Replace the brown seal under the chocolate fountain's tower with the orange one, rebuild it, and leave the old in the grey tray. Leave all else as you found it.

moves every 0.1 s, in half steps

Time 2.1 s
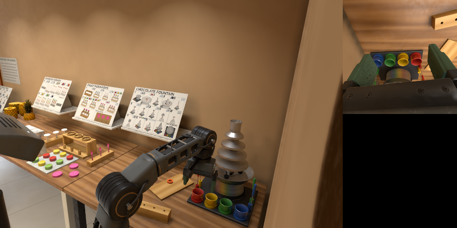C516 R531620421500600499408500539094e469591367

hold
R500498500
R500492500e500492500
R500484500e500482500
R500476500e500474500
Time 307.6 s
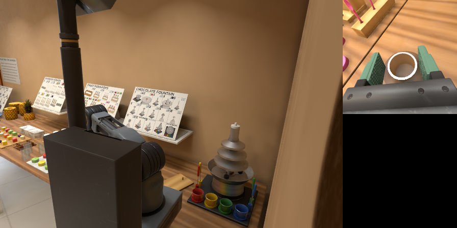C516 R407667515498534594600500502062e421567458

hold
hold
hold
hold
R500500500500500500490
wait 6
R502476501
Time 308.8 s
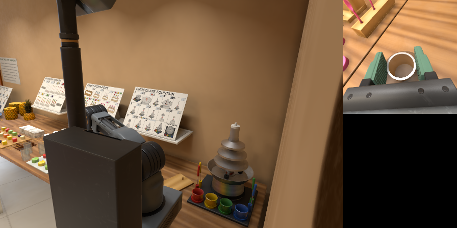C516 R407667515498534594600500502051e421567458

R506452500500502500500
R522430503500510500500
R544420507500518500500
R569414513500526500500
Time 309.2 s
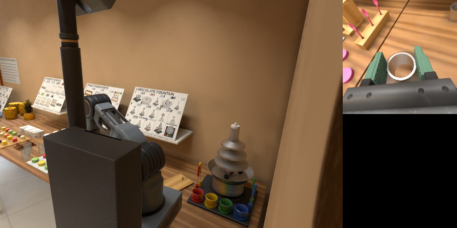C516 R413652516506535594600500493051e426555456

R590414516501532498500
R602414516503534499500
R607416516502534501500
R609420515500532500500
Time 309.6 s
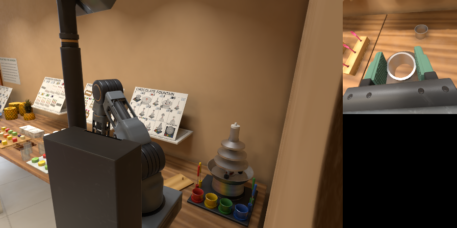C516 R435634520528534590595500470051e439539454

R609422515501532498500
R612422513501532498500
R611422511500530500500
R611422509500530500500
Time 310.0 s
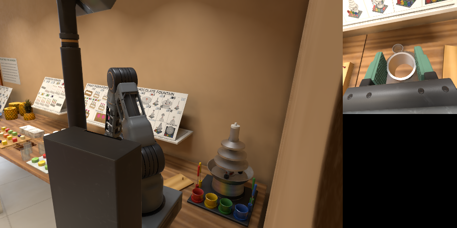C516 R458617522547535581587500450051e454526450

R611424509500530500500
R614426508501530498500
R615428504501528498500
R616430500500530500500
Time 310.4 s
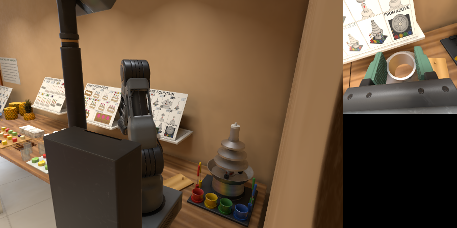C516 R482602523563535570574500433051e468518442

R619434499500530500500
R621442499501530498500
R625448499501532498500
R628454496503532499500
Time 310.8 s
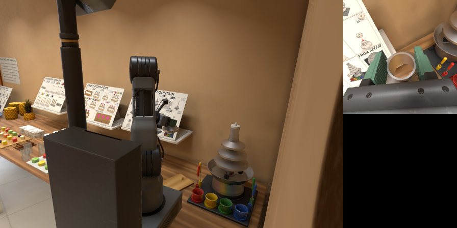C516 R508590523577535554557500418051e476515435

R630460492503532499500
R630464486503532499500
R627464481501530498500
R626460474501526498500
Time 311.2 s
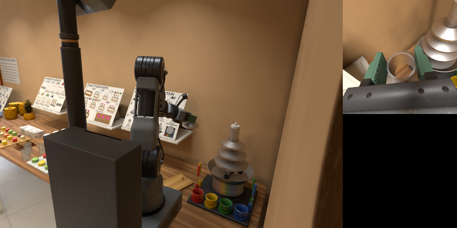C516 R535583520587534536538500408051e482515435

R622454466501524498500
R617448460501522498500
R613446455500522500500
R611446449500520500500
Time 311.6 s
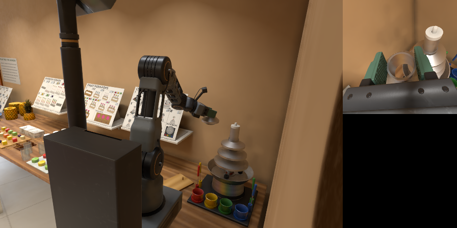C516 R560572511592534522523500403051e487514432

R608444444500520500500
R602450442500518500500
R593458445500518500500
R575472456498514499500
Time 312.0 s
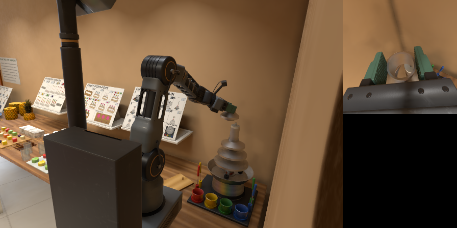C516 R580562499593534510510500401051e491514429

R553488470498510499500
R529512485
R511528493
R501524498500502500500
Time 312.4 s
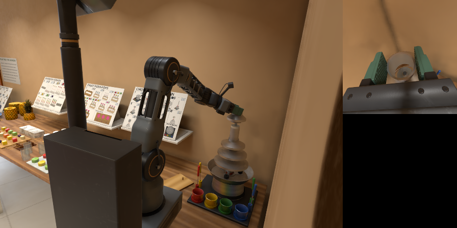C516 R586566496594534507507500400051e493515430

hold
hold
hold
R502506501
R502514501
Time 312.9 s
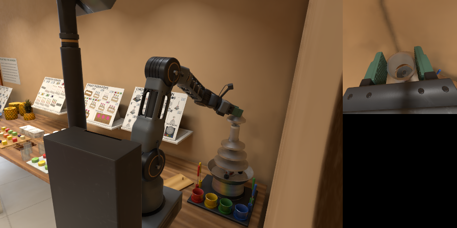C516 R586567496594534506507500400051e494515431

R502518501
R502516501
R500510500
R500504500
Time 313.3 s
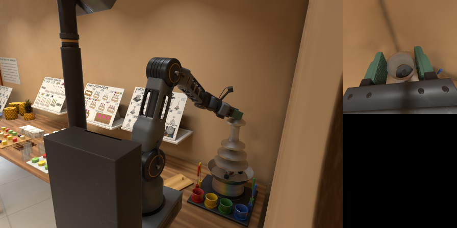C516 R586570496594534506507500400051e495515432

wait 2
R500502500
R500506500
R500510500
R500510500
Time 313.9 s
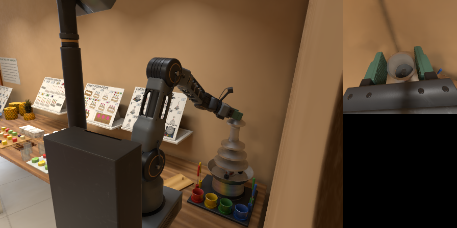C516 R586571496594534506507500400051e495516432

R501510498
R499508497
R500508500
R500510500
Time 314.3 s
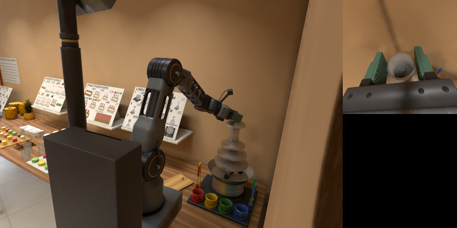C516 R586573496594534506507500400051e495516433

R500508500
hold
hold
R500514500
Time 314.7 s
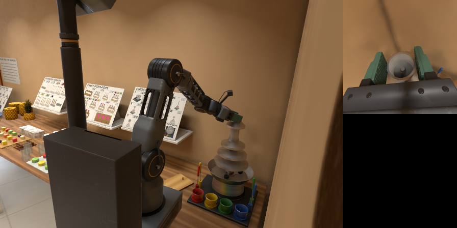C516 R586574496594534506507500400051e496516433

R500528500
R500542500
R500546500
R500542500
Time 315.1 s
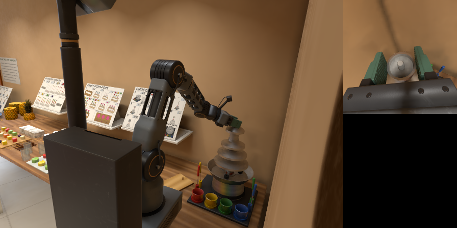C516 R586581496594534506507500400051e498518436

R500532500
hold
R500504500
hold
hold
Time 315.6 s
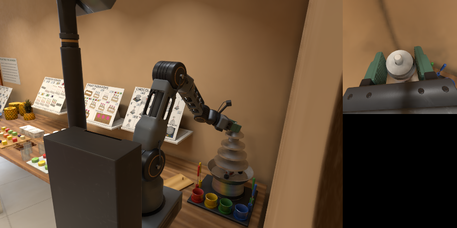C516 R586586496594534506507500400051e499519438

R500502500
R500504500
R500508500
R500510500
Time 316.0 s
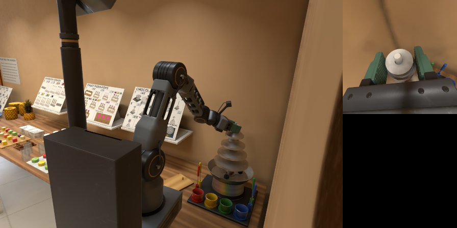C516 R586587496594534506507500400051e500519439

R500510500
R500500500
hold
hold
hold
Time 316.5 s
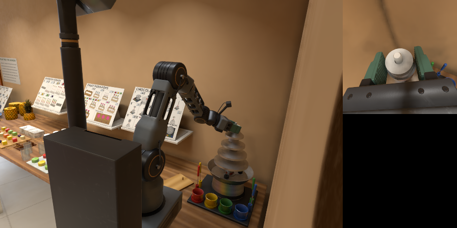C516 R586587496594534506507500400051e500519439

hold
hold
R500500500500500500522
hold
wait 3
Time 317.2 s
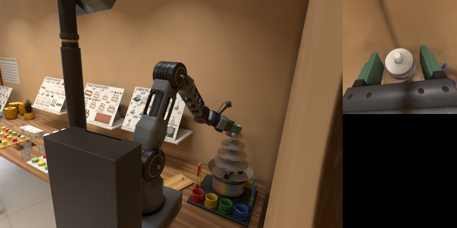C516 R586587496594534506507500400072e500519439

hold
hold
hold
R480492497
R456486498500500500506
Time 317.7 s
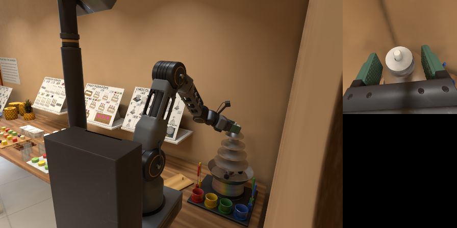C516 R583586496594534506507500400073e499518438

R435484499500496500500
R424490505498492499500
R413512514497484501500
R402534525495476502500
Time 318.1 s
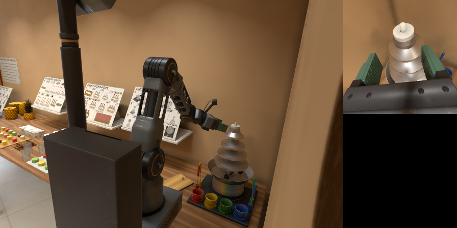C516 R566587498593535514515499401078e491515433

R396550532492472504500
R392558537492472504500
R392564537494472504500
R393566539494472504500
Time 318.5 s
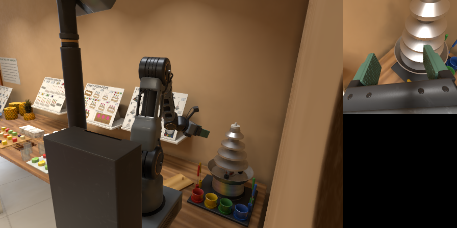C516 R543599505587538531535494407079e487515436

R393568539494472504500
R395568542497472503500
R395568546497472503500
R398568551497472503500
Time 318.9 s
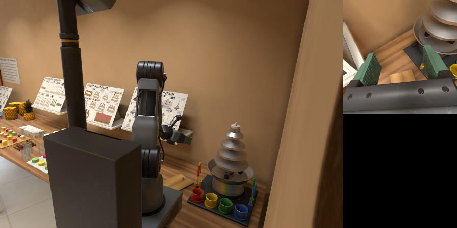C516 R521613514579540546553493416079e482519446

R402568557499474502500
R404568562501474503500
R406568565501474503500
R407568567503476503500
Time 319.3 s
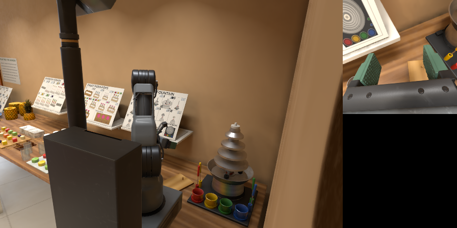C516 R501627527569541560567494426079e473528460

R410566570503476503500
R411566573503476503500
R414566576504478501500
R416566579506480502500
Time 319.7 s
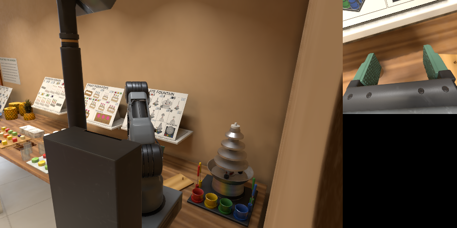C516 R482641542559540571578496437079e464542472

R419568580506480502500
R426570580505480504500
R440570575506482502500
R456568565504484501500
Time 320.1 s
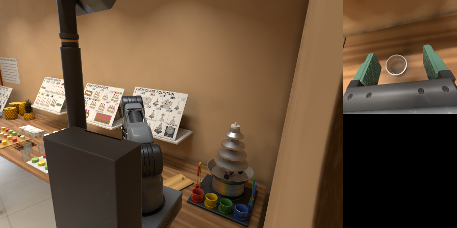C516 R468655558549537579585500448079e457560480

R480558546
R497546527
R504528512
hold
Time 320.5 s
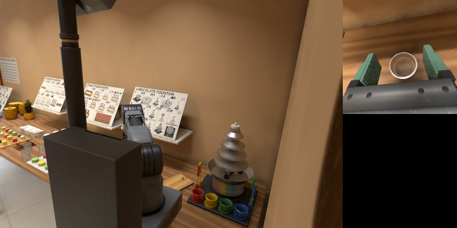C516 R467663564546537580587500450079e457571484

hold
hold
R502516505
R506530508
R507540511
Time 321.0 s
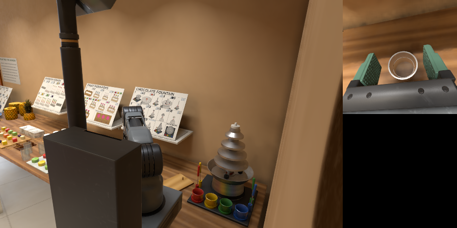C516 R467666565546538580587500450079e457574485

R507540511
R506538508
R504530506
R501516503
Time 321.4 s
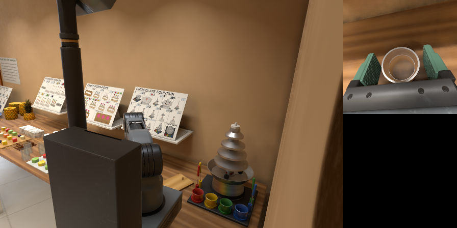C516 R469674567546537580587500450079e458582487

hold
hold
R500500500500498500472
hold
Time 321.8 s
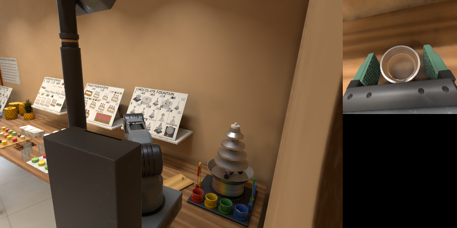C516 R468675567546537581587500451078e458582487

hold
hold
hold
hold
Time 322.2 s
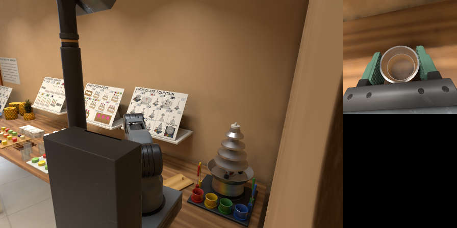C516 R469675567546537581587500451057e458582487

hold
hold
R502476501500500500490
R505454498
R519444488500502500500
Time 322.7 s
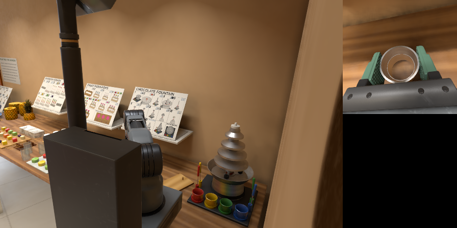C516 R469669566546537581587500451057e458578486

R539448473
R566450455500504500500
R588452442500506500500
R598456432500508500500
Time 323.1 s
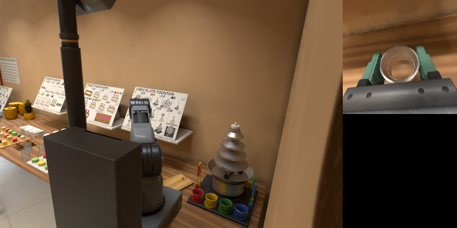C516 R484658556548538579586500448057e465563484

R601460427500510500500
R605464424501510498500
R606468425501510498500
R606472425498510499500
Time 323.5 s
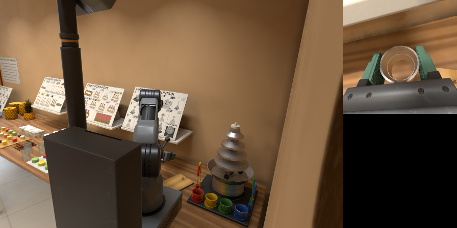C516 R506651540553538576582500443057e478552480

R606472427498510499500
R607468429498508499500
R607460435498510499500
R599438452500512500500
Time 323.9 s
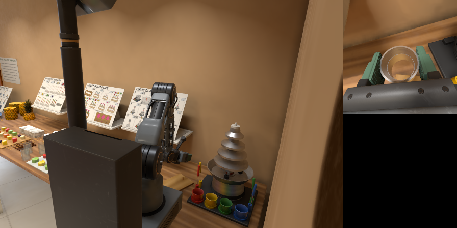C516 R529643526558539572578499437057e494542473

R589416469502516501500
R578396483502520501500
R572388489501524498500
R567386489501528498500
